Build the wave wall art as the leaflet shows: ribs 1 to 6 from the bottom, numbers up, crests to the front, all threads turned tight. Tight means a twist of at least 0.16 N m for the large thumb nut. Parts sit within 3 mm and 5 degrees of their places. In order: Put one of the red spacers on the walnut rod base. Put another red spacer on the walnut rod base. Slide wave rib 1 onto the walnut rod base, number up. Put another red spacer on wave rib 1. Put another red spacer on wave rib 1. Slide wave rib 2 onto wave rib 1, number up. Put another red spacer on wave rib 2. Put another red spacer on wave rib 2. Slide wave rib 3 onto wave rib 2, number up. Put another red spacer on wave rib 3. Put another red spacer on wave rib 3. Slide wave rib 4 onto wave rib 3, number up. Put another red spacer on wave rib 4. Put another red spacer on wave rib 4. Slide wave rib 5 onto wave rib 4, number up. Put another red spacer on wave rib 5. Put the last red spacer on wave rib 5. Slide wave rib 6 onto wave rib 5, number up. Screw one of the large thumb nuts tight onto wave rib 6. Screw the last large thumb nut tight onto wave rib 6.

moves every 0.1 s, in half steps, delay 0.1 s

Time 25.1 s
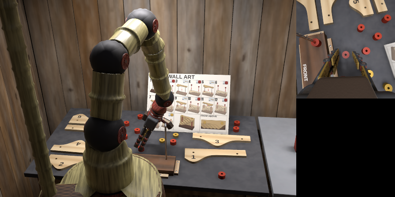C528 R479738597460591514533500594049e487582545

R499512498
R498504497
hold
R499498498
hold
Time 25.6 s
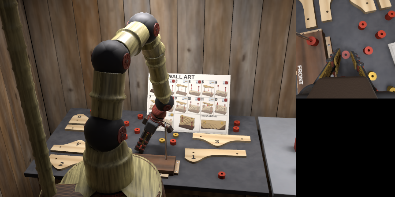C528 R479742597460591514533500594033e487585546

hold
hold
R501486497502502499500
R502470496
R507442492500504500500
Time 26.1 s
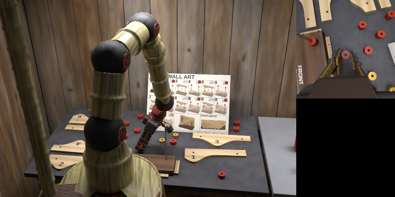C528 R479742597460591515534500594028e487584546

R510418485498506501500
R517406481500506500500
R520402479500506500500
R523402476498508501500
R526402474498508501500
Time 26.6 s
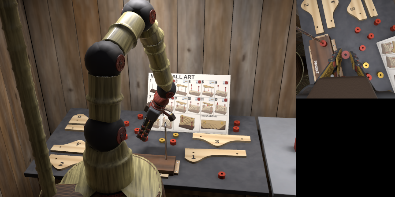C528 R482721593462591518539498592028e484569533

R527402471498508501500
R530404467498510501500
R534410462498510501500
R540414457498508501500
R548424450498508501500
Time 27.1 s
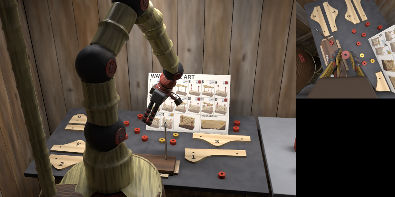C528 R490696585463590521548499588028e479553514

R552438443497508499500
R553458440497506499500
R550476442498504501500
R540490457498504501500
R524498473
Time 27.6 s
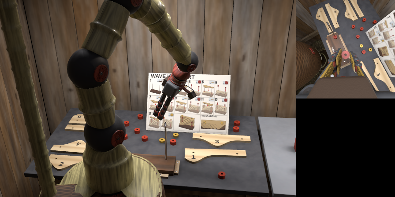C528 R504682570464590524554499584028e477547500

R511500487
R502498495
hold
hold
R498502497
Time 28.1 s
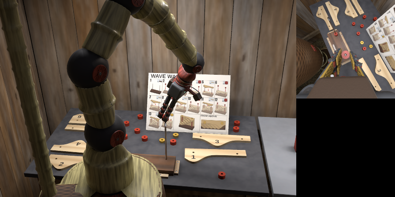C528 R507682567464590523554500584028e478547499

R498510497
R499512498
R499512498
R497512499
R496516498
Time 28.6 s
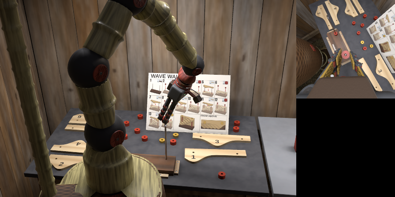C528 R507685566464590523554500584028e479548500

R498526497
R498540497
R499562498
R499578498
R498588497
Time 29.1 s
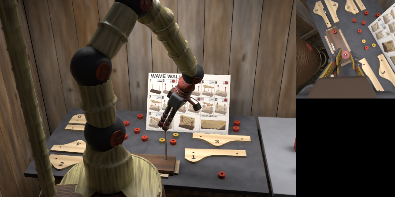C528 R507696566464590523554500584028e484552505

R498588497
R498588497
R498586497
R496580498
R496572498
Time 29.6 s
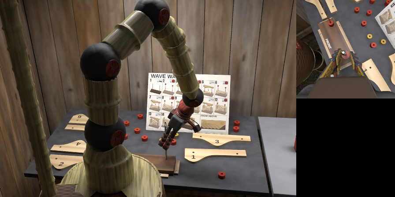C528 R507721567463590523554501584028e496566517

R498556497
R498538497501500497518
R499518498
hold
hold
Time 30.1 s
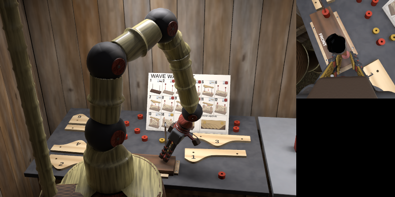C528 R507735566464590523554500584028e502576522

hold
hold
hold
hold
hold
hold
